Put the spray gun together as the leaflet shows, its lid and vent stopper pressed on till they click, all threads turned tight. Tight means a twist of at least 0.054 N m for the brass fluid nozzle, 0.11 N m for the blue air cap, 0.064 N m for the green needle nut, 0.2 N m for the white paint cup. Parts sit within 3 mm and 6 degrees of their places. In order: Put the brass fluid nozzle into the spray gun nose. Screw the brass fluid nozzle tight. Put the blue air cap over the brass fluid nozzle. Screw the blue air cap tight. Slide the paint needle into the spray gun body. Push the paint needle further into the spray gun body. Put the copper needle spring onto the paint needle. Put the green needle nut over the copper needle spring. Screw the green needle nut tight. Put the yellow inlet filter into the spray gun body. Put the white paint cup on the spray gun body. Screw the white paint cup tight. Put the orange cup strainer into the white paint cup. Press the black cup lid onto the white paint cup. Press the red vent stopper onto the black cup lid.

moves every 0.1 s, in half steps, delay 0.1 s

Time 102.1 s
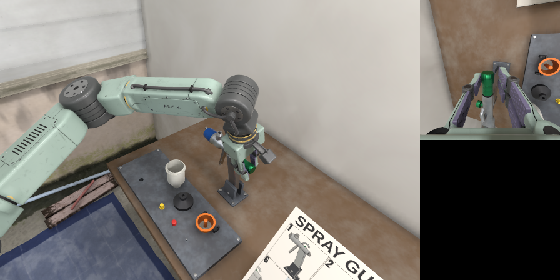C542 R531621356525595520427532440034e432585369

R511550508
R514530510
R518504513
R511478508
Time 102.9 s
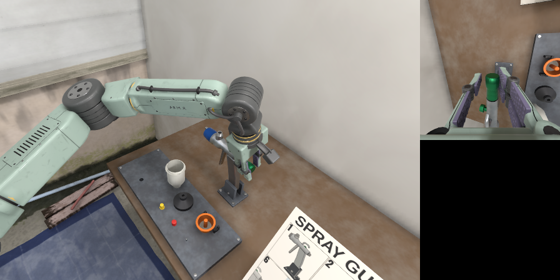C542 R533621358524595519426531440034e434585369

R482496485
R489524490
R502540502
R509552508
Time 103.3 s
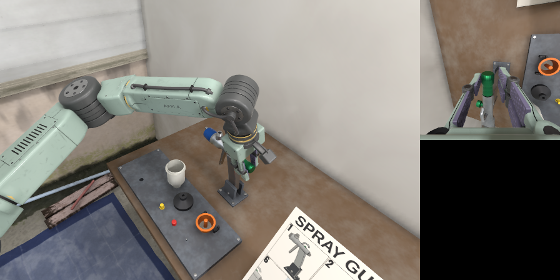C542 R531621356525595520427532440034e432584369

R511550508
R514530512e511510498
R518504513
R509476508
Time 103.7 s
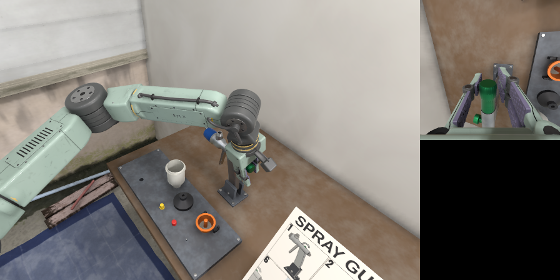C542 R534629358524595520426531440033e434589370

R496460497
R489450492
R489450492
R484472489
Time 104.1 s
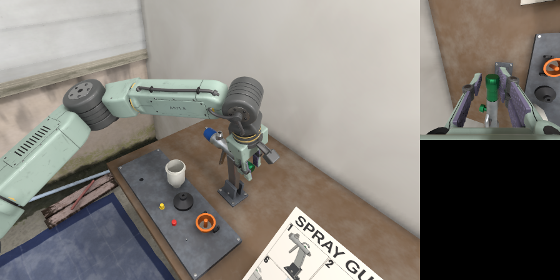C542 R533621357524595519426531440034e434586369

R482496487e485492506
R489524492e489504506
R504540503e499516506
R509552506e505526505
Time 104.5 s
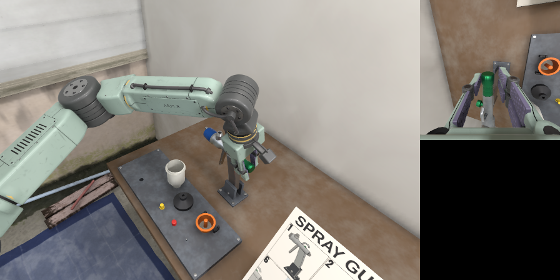C542 R531621356525595520427532440034e432584369

R511552508e508524503
R516536513
R520512515
R511478508
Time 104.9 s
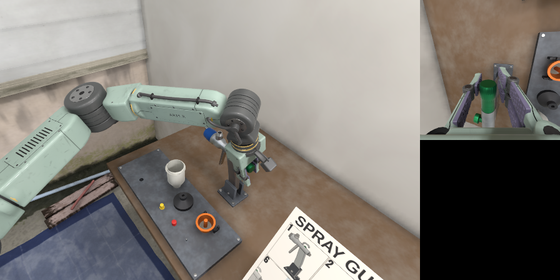C542 R534629358524595520426531440033e433588370

R496458497
R489446492
R487446492
R491474494
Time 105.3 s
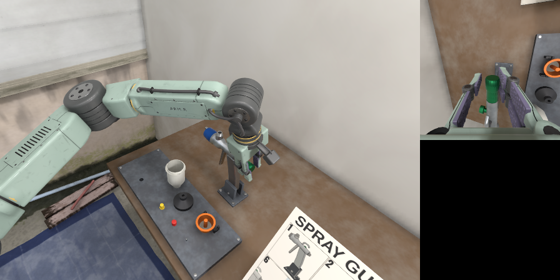C542 R533622357524595519426531440034e434586369

R492502497e491494503
hold
R498506498
hold
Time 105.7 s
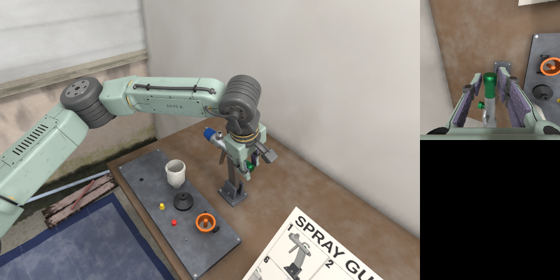C542 R532621357524595520426531440033e433585369

hold
hold
R502500500
R504502499500498500484
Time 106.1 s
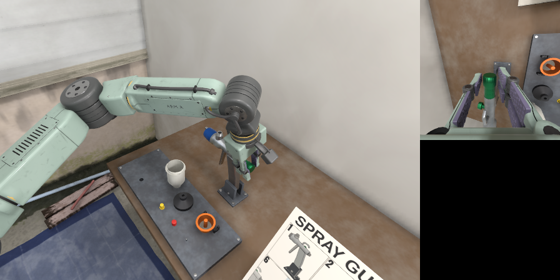C542 R532621357524595520426531440033e433585369

hold
hold
hold
hold
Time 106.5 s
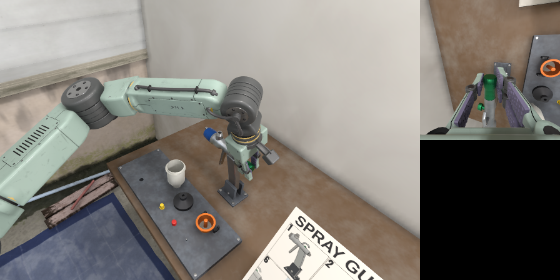C542 R533621356524595520427531439025e434585369

hold
R500500500500500500490
hold
R500500500498500502500
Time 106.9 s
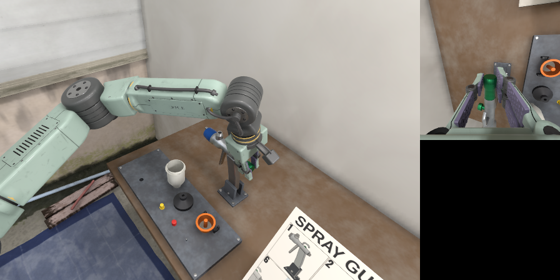C542 R533621356524595520427531439024e434585369

R500498502490500511500
R502498502483500519500
R502498502479500527500
R502496502479500527500
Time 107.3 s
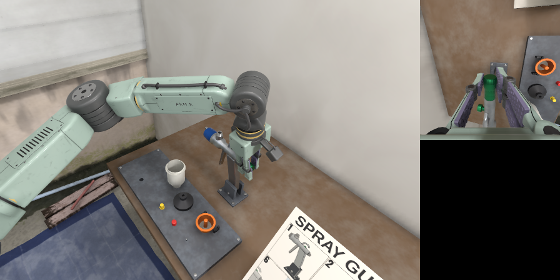C542 R533622356515598512425519437024e437585367

R502496502480500525500
R502494502480502525500
R502494502480502525500
R502494502482500523500e550490454
